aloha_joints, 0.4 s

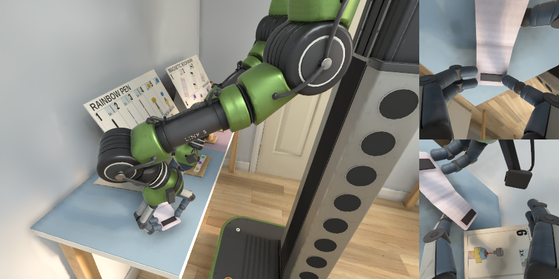R joints -52 7 52 26 -30 -4, 402 227 80, 60 72 -34, 49 0 87, 126, tips 0 -75 146, 12 74 147, -12 74 147. L joints 25 -4 71 16 -104 23, 321 299 23, -1 0 -100, -65 -76 1, 38, tips 0 29 129, 12 -26 131, -12 -25 130. Torso joints 808. Base. Camera 148 610 463, 20 -84 -50, -96 -26 4
[0.429, -0.062, 1.237, 0.282, -1.821, 0.410, 0.30, 0.000, 0.029, 0.129, 0.012, -0.026, 0.131, -0.012, -0.025, 0.130, -0.915, 0.127, 0.915, 0.461, -0.515, -0.071, 1.00, 0.000, -0.075, 0.146, 0.012, 0.074, 0.147, -0.012, 0.074, 0.147, 0.808, 0.000, 0.000, 0.000]

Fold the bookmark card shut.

[0.428, -0.026, 1.121, 0.279, -1.744, 0.389, 0.18, 0.000, 0.026, 0.129, 0.012, -0.023, 0.130, -0.012, -0.023, 0.130, -0.935, 0.114, 0.956, 0.423, -0.533, -0.016, 1.00, 0.000, -0.075, 0.146, 0.012, 0.074, 0.147, -0.012, 0.074, 0.147, 0.808, 0.000, 0.000, 0.000]
